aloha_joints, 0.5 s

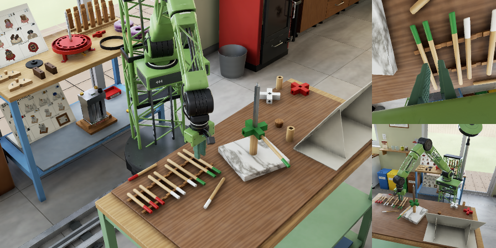R joints 12 43 94 0 43 -31, 892 -173 894, 0 0 -100, 33 -94 0, 18. Torso joints 588. Base. Camera 2073 -717 1972, -75 31 -58, 41 91 -4
[0.205, 0.748, 1.648, 0.000, 0.744, -0.542, 0.17, 0.588, 0.000, 0.000, 0.000]

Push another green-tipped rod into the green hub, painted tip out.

[0.216, 0.747, 1.693, -0.011, 0.697, -0.560, 0.17, 0.588, 0.000, 0.000, 0.000]
